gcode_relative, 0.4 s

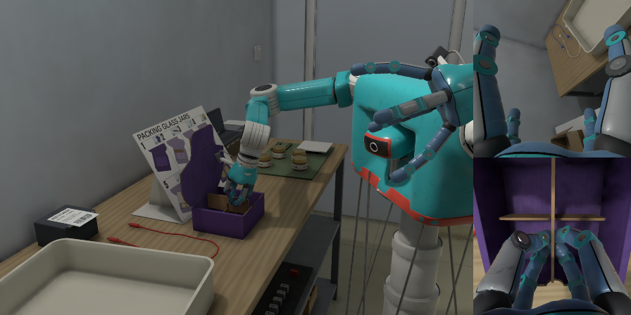R 469 -181 73, 26 -16 -95, -95 -20 -23, 1, tips 0 -7 123, 8 0 122, 0 8 122, -7 0 123. L 367 432 447, 89 -27 -37, -39 -86 -32, 126, tips 0 73 123, 73 0 123, 0 -73 123, -73 0 123. Base. Camera 629 925 584, -14 -94 -32, -99 16 -3

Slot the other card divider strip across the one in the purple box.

T1 G91 G1 X-0.3 Y-0.3 Z-20.8 A0.0 B0.0 C0.0 S0.0
